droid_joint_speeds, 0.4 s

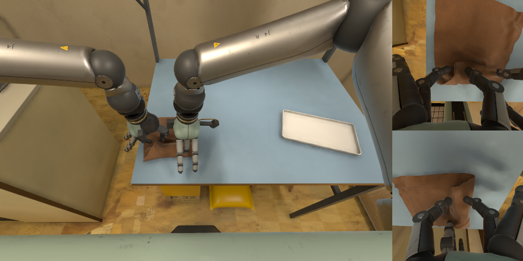R joints 106 9 -112 107 -61 8 1, 444 37 45, 1 10 -99, -99 -12 -3, 21, tips 0 -20 145, 23 102 129, 0 19 147, -23 103 129. L joints 107 39 -115 123 -63 -2 -92, 459 141 45, 10 -12 -99, 11 -99 13, 26, tips 0 23 145, 23 -100 132, 0 -21 146, -23 -97 134. Torso joints 679. Base. Camera 127 0 575, 57 -1 -82, -1 -100 0

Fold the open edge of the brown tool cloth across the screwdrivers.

[0.00, 0.01, -0.03, -0.13, 0.03, 0.07, -0.12, 0.83, 0.000, 0.000, 0.000, 0.000, 0.000, 0.000, 0.000, 0.000, 0.000, 0.000, 0.000, 0.000, 0.03, -0.07, 0.01, -0.09, -0.07, 0.10, 0.00, 0.79, 0.000, 0.000, 0.000, 0.000, 0.000, 0.000, 0.000, 0.000, 0.000, 0.000, 0.000, 0.000, 0.002, 0.000, 0.000, 0.000]
